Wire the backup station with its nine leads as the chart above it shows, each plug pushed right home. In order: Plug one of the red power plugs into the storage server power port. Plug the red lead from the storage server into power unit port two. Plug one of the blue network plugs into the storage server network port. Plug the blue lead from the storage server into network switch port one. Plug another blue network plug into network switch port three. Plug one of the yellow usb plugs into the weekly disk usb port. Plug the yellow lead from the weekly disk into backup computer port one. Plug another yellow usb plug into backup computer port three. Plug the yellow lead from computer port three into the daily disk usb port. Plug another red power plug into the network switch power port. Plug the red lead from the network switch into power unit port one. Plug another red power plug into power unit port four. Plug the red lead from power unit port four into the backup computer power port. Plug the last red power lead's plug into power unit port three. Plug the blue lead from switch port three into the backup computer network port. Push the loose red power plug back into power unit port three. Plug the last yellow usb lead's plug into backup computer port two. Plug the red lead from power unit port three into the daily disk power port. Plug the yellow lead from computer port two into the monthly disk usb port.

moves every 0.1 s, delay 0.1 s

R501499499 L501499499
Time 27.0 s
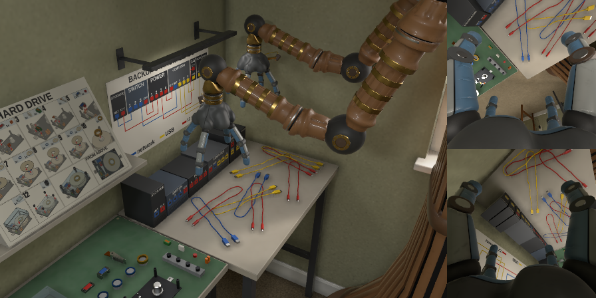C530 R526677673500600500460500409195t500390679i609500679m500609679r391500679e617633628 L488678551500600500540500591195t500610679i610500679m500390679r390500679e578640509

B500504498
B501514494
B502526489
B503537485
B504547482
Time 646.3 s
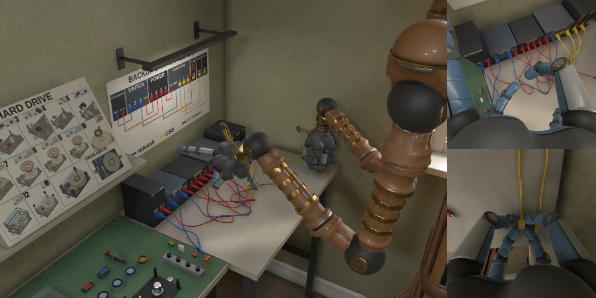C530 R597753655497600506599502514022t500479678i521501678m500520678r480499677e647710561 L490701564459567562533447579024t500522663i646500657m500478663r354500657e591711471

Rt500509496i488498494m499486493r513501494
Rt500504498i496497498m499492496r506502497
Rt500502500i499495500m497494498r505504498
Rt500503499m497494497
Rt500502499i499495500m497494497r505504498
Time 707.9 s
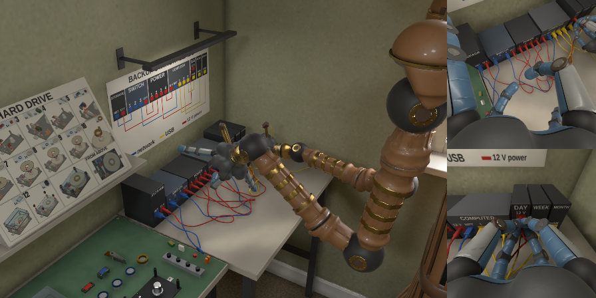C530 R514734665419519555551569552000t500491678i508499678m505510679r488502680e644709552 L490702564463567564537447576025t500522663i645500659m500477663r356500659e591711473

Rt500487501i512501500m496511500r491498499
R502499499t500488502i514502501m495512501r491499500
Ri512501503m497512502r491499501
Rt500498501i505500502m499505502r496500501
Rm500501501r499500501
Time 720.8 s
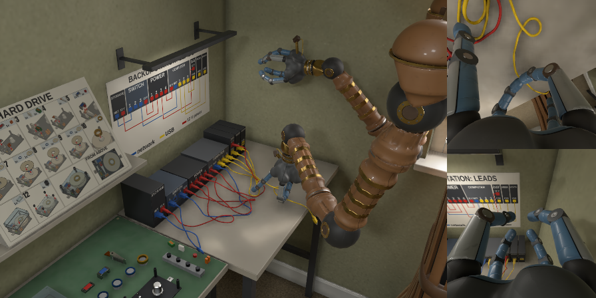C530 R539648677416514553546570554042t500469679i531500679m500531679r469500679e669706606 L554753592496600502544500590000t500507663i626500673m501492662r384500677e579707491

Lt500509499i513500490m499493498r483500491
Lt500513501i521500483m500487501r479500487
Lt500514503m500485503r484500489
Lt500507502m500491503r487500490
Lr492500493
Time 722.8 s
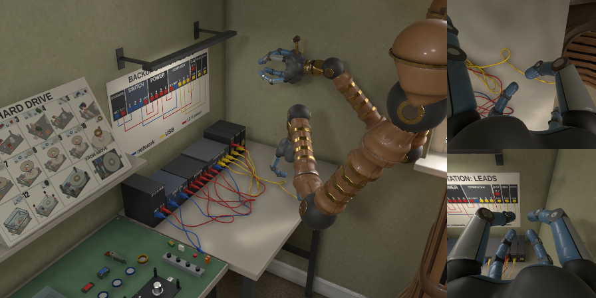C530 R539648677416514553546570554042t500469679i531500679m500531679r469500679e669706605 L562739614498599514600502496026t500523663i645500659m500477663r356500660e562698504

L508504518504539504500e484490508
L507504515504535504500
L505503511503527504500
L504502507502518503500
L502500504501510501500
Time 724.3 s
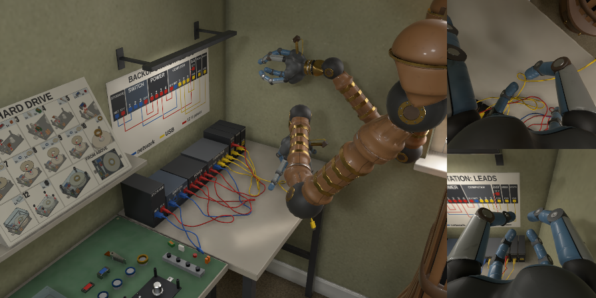C530 R539648677416514553546570554042t500469679i531500679m500531679r469500679e669706605 L566741624501598520572513432026t500523663i645500659m500477663r356500660e555693508

hold
L500499495500495499500t500497500i501500499m500503500r498500498
L501499490500488498500t500498499m500502499
L502499484500479496500t500494496i499500501m500508495r501500500
L503499478500471494500t500499500i502500498m500501500r497500497
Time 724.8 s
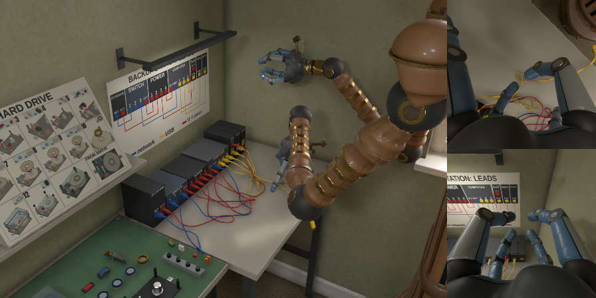C530 R539648677416514553546570554042t500469679i531500679m500531679r469500679e669706605 L566741621501598520580511442022t500521663i644500660m500479663r357500661e559697504

L504499472500464493500t500496498i500500499m500505497r498500498e524516479
L503500468499458492500t500500502i502500498m500499503r494500495e527517477
L504500468499456491500t500499499i502500498m500502499r495500496
L504500468499457491500t500496498i500500499m500506497r499500499
L504500467499457492500t500501501i505500496m500499501r497500497
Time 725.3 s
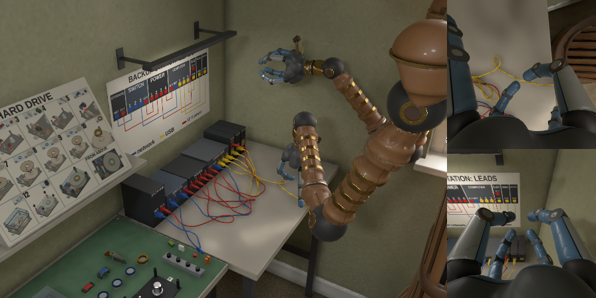C530 R539648677416514553546570554042t500469679i531500679m500531679r469500679e669706605 L568741605502598521599496514016t500518662i642500661m500482661r356500659e576706491

L504500468499457492500r498500498
L504500471499462493500i508500493
L503500476499468494500i505500496
L502500482499477495500
L501499488499486497500
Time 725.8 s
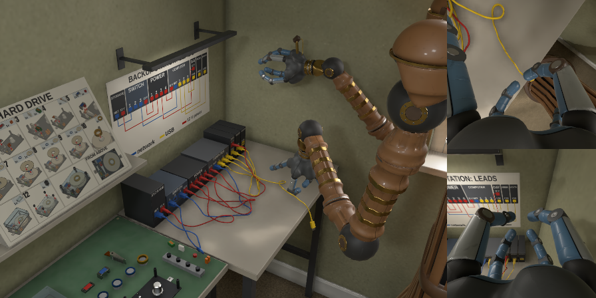C530 R539648677416514553546570554042t500469679i531500679m500531679r469500679e669706606 L570741590501598521563483575017t500519663i646500658m500481662r354500658e593711480

L501499494499493499500
hold
hold
hold
L500503500498503501500
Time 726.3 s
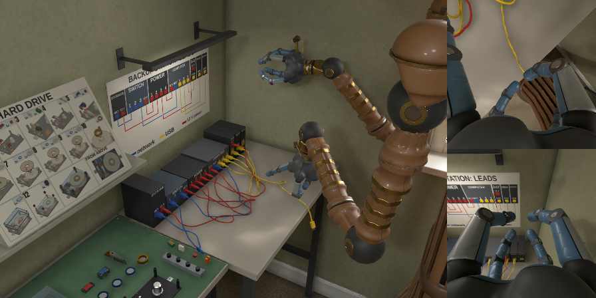C530 R539648677416514553546570554042t500469679i531500679m500531679r469500679e669706606 L570741588501598520556483581018t500519663i646500657m500481662r354500658e593711480

L500508501495505501500
L500514503491507501500
L499518504490509501500
L499520504490509501500
L499521502492507501500
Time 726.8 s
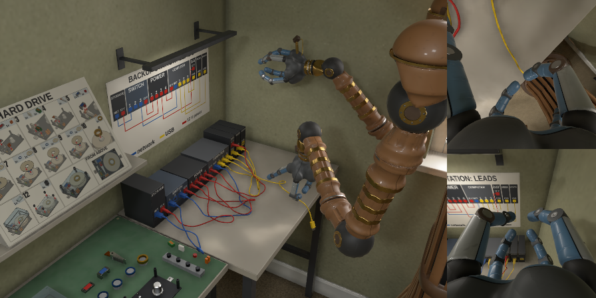C530 R539648677416514553546570554042t500469679i531500679m500531679r469500679e669706606 L570749589501600506566495575018t500519663i646500657m500481663r354500658e584708488

L500518501496504501500e489496506
L501514500499502500500e495499501
L500509499
L500505498t500497500m500502500
L500502499t500495500m500505500
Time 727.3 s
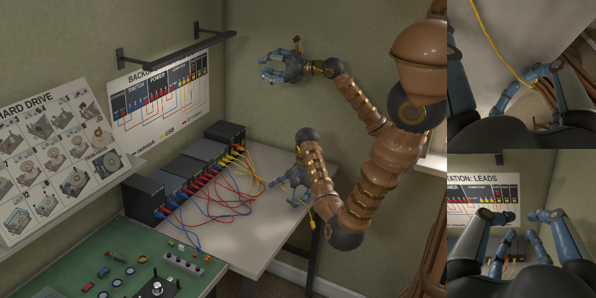C530 R539648677416514553546570554042t500469679i531500679m500531679r469500679e669706606 L569757590500600500570500571018t500519663i646500657m500481663r354500658e582708489

Lt500495500
Lt500495500m500505500
L500500498t500495500m500505500
Lt500495500m500505500
Lt500495500m500505500
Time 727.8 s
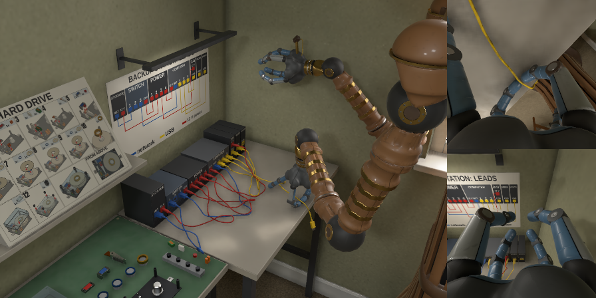C530 R539648677416514553546570554042t500469679i531500679m500531679r469500679e669706606 L569757590500600500570500571003t500511663i646500657m500488663r354500658e582708489

Lt500496500m500505500
Lt500495500m500505500
Lt500494496i497500503m500509494r502500502
Lt500488490i493500506m500518485r507500506
Lt500483485i493500506m500525477
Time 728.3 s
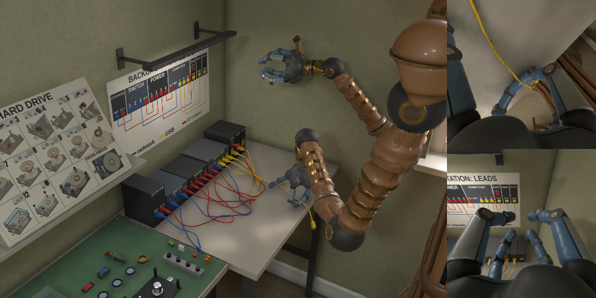C530 R539648677416514553546570554042t500469679i531500679m500531679r469500679e669706606 L569757590500600500570500571000t500508664i645500658m500489664r355500658e582708489

Li492500506m500525478r508500506
Li492500506r508500506
Li492500506m500524480r508500506
Li492500506r508500505
Li492500506r508500505
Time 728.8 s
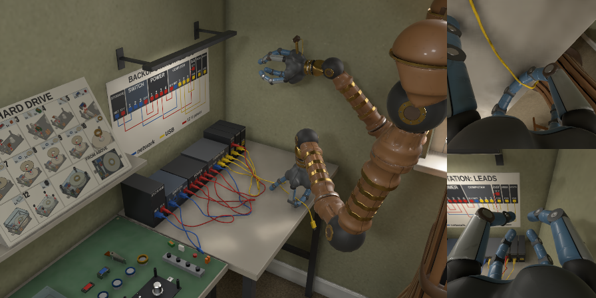C530 R539648677416514553546570554042t500469679i531500679m500531679r469500679e669706606 L569757590500600500570500571000t500508663i637500665m500490663r367500668e582708488

Lr508500505
Li492500506r508500505
L501497499500500500500r508500504
L500493499500500501500r505500502
L500487499500500502500i495500503r503500501
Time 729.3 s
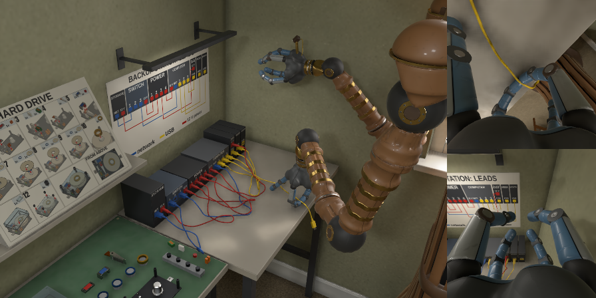C530 R539648677416514553546570554042t500469679i531500679m500531679r469500679e669706606 L569756590499600501570500571000t500508663i632500669m500490663r379500675e582708488

L499481500502500503500r504500502
L498477501503501504500
L496474502503502505500
L493473504502505506500
L491474506502507507500
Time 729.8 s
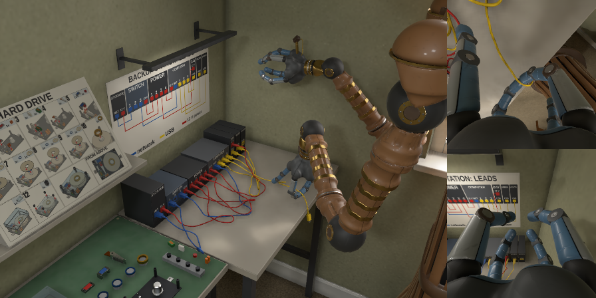C530 R539648677416514553546570554042t500469679i531500679m500531679r469500679e669706606 L567745592491599506572502570000t500508663i623500675m500490663r384500677e581708490

L489474508502509507500
L487475508502511506500
L487479507501514506500e482494507
L488483506500516506500
L489487505498518505500
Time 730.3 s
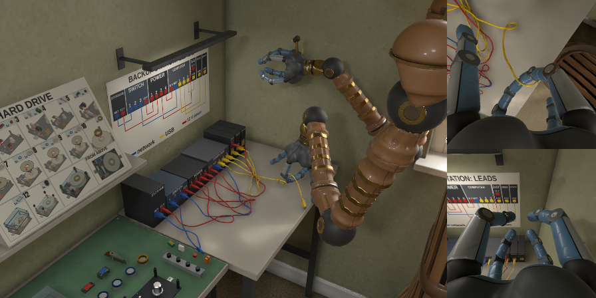C530 R539648677416514553546570554042t500469679i531500679m500531679r469500679e669706606 L560732597481597512585510552000t500508663i623500675m500490663r384500677e574705493

L491491504497519504500
L491494503496521503500
L493495502495522503500
L492495502496522504500
L492495502496521503500e482493502
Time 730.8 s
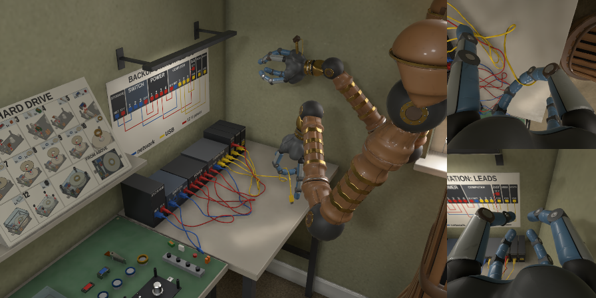C530 R539648677416514553546570554042t500469679i531500679m500531679r469500679e669706605 L555728599478597513597520514000t500508663i623500675m500490663r384500677e566702495

L493495502496519502500
L494496501497516502500
L496497501498512502500
L498498500499507501500
L499499499499503500500
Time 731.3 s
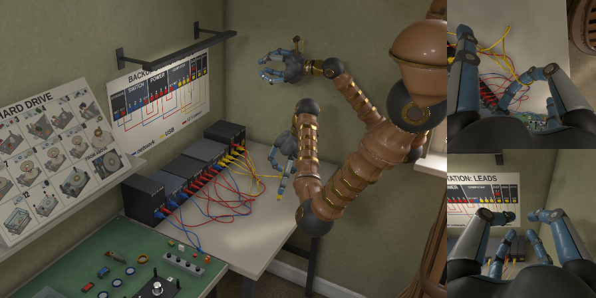C530 R539648677416514553546570554042t500469679i531500679m500531679r469500679e669706605 L552726601478597514595524482000t500508663i623500675m499490663r384500677e560700496

L500499499
hold
hold
hold
hold
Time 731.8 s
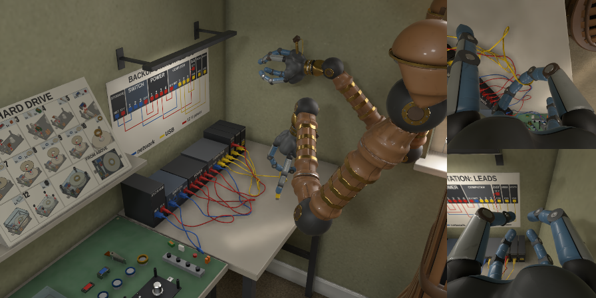C530 R539648677416514553546570554042t500469679i531500679m500531679r469500679e669706605 L552726601478597513595524480000t500508663i623500675m499490663r384500677e560700496

hold
hold
hold
hold
hold
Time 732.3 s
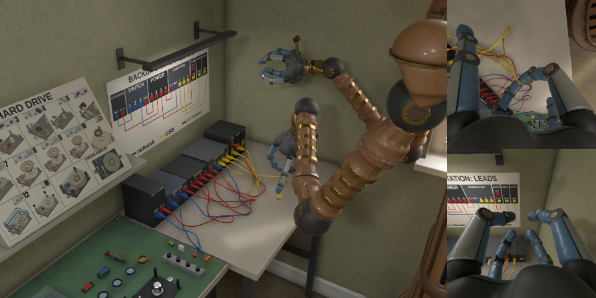C530 R539648677416514553546570554042t500469679i531500679m500531679r469500679e669706605 L552726601478597513595524481000t500508663i623500675m499490663r384500677e560700496

hold
hold
hold
hold
hold
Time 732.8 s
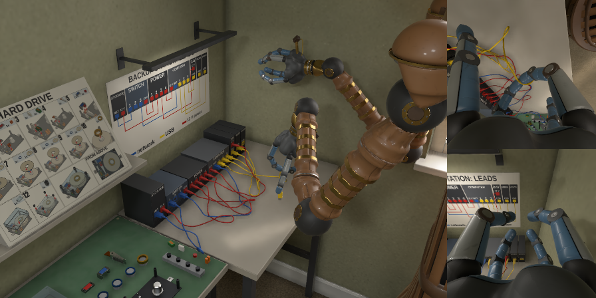C530 R539648677416514553546570554042t500469679i531500679m500531679r469500679e669706605 L552726601478597513595524481000t500508663i623500675m499490663r384500677e560700496

hold
hold
hold
hold
hold
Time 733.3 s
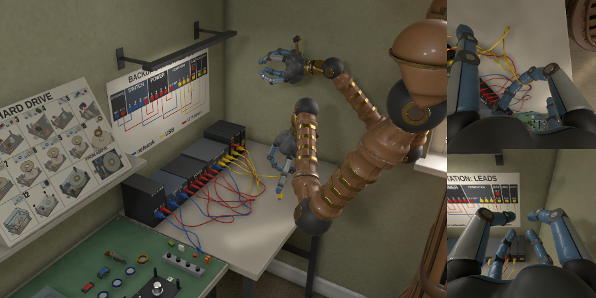C530 R539648677416514553546570554042t500469679i531500679m500531679r469500679e669706605 L552726601478597513595524481000t500508663i623500675m499490663r384500677e560700496

hold
hold
hold
L500502499500502500500
L500505499499503500500
